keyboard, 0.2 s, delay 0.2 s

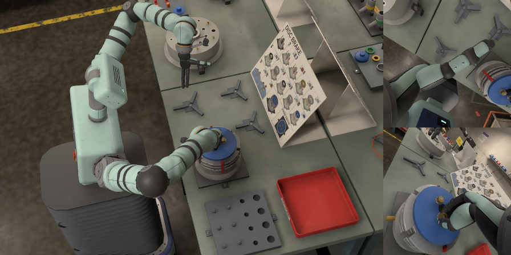R -25 1514 1028, 0 100 0, 45 0 89, 11, tips 13 27 104, 18 51 105, 3 49 105. L -120 1433 1276, 0 41 -91, 19 -89 -41, 71, tips 101 -4 42, 19 -89 104, 4 -85 108. Base. Camera 2545, -6 80 59, 100 7 0

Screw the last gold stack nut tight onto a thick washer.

R> q12 z4 thumb 0 -3 0 index 0 3 0 middle 0 2 0
